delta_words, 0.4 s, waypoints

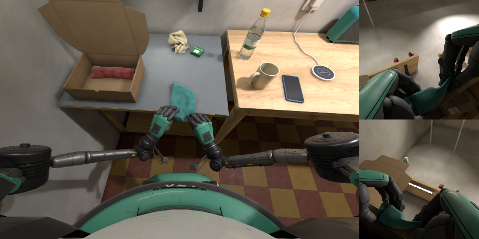R 43 537 284, -44 31 84, -14 -95 28, 0, tips 15 36 125, 20 50 125, 5 49 126, -12 47 122, -28 49 109. L -19 549 308, 54 37 75, -22 93 -30, 25, tips 15 -29 123, 21 -69 125, 4 -69 125, -12 -66 122, -28 -68 109. Base. Head 0 55. Camera 543, 0 89 46, 100 0 0

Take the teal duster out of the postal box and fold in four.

R right 0 open 1t504533485i499482492m499491495r500501500l500501500 L left 5 up 3 near 5 tipleft 1 close 21t501487497i500507499m500506499r500503500l500502500
